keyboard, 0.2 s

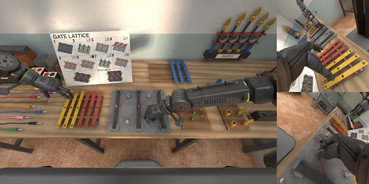R 64 561 218, 0 100 0, -100 0 0, 1, tips 13 34 104, 20 48 106, 5 47 105, -8 34 53, -17 33 48. L -360 449 288, 0 100 0, -100 0 0, 81, tips 13 11 103, 20 -89 104, 5 -90 105, -8 -33 56, -18 -33 50. Base. Head 0 55. Camera 597, 0 82 57, 100 0 0

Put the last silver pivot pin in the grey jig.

R> x1
